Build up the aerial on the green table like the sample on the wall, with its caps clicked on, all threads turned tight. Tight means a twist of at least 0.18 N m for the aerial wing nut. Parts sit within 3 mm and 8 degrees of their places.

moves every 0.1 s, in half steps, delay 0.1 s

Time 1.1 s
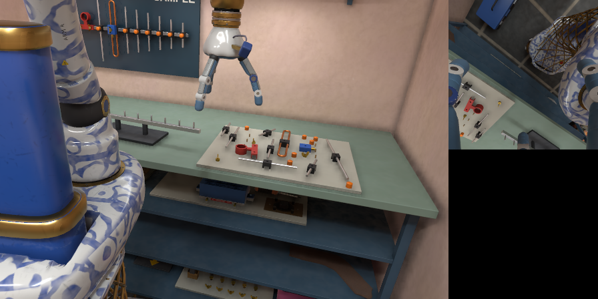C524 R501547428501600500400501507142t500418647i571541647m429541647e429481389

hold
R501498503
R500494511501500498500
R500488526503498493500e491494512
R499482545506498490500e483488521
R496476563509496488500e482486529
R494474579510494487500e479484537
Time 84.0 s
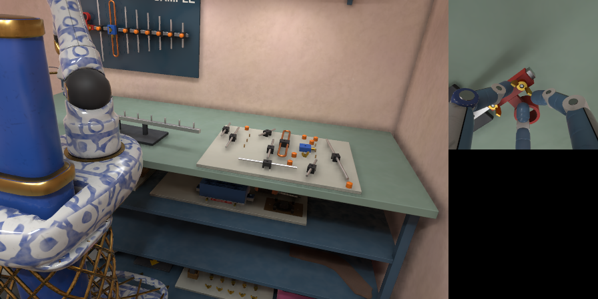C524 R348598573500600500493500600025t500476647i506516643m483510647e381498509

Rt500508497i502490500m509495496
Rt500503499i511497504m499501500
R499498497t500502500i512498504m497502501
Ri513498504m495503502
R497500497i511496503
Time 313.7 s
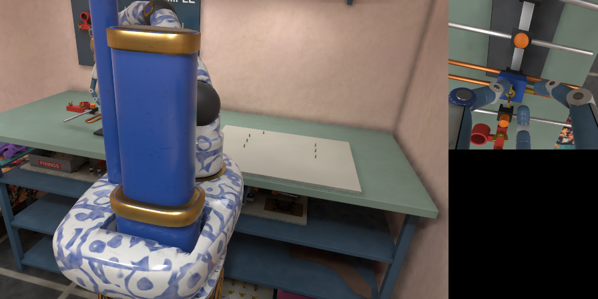C524 R390591552500600500435500424035t500473647i521512647m479512646e452511502

R461500512501616498500t500504499
R466500521501598498500t500505499
R490494504500520500500t500506498
R517486483501436503500t500507498
R535482488500396504500t500506498
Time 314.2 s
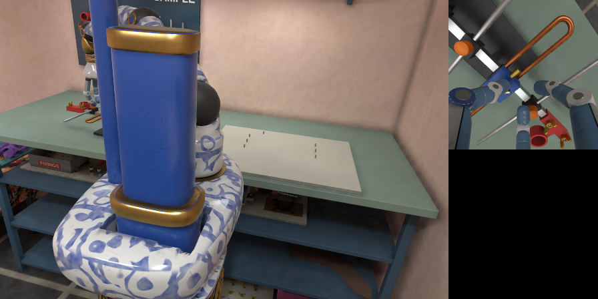C524 R383591553501600500400501493035t500472647i521512647m479512646e443517500

R537484504499388502500t500502500
R517492517499388502500t500498501
R494496519499396502500
R491500512500438500500
R498502506500480500500t500499500
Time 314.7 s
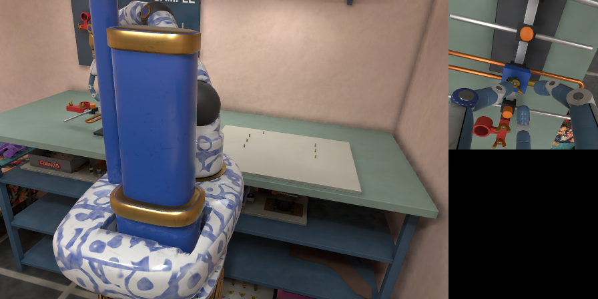C524 R388588554500600500452500412033t500476647i521512647m479512646e450514503

R500500500500496500500
R500498500
hold
R500500500500502500500t500503500i497499500m502499500
R502500501500506500500t500505500i496498500m504498500
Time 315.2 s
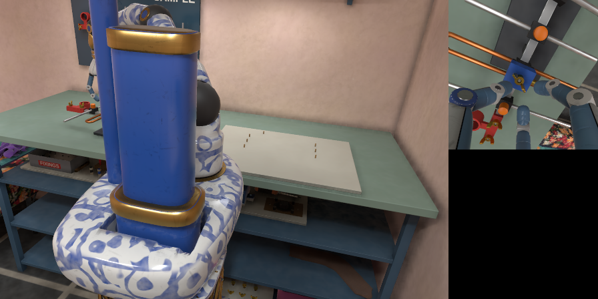C524 R387588555500600500461500408033t500475647i521512647m479512646e450515504

R501500503500512500500t500505500i495497500
R501500503500512500500t500504500m504498500
R500500504500510500500t500503499i496498499m504498499
R500500504500508500500t500511495i486492493m513492493
R501500503501508498500t500502499i497498499m502498499
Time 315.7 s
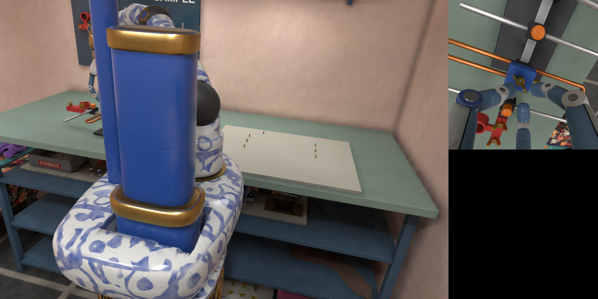C524 R388588556500600500453500412022t500482646i516509647m483510646e449516504

R501500503501510498500t500507497i491495495m509495496
R500500504500510500500t500495503i507504504m494503504
R500502504500506500500m495503503
R499502502500504500500
R500506500i503502501
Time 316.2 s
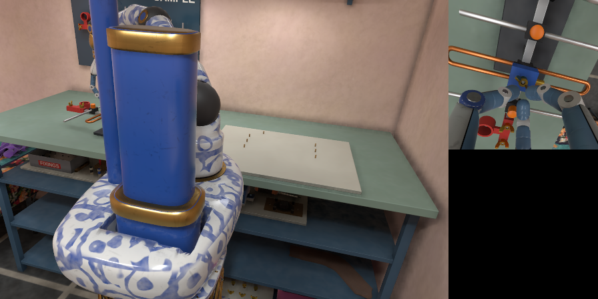C524 R388588557500600500446500416014t500484646i512507646m487507645e448517504

R500512500502502501500t500499500
R500512500502506501500
R502508501500516500500
R503504503500546500500
R501502507500578500500e496504500
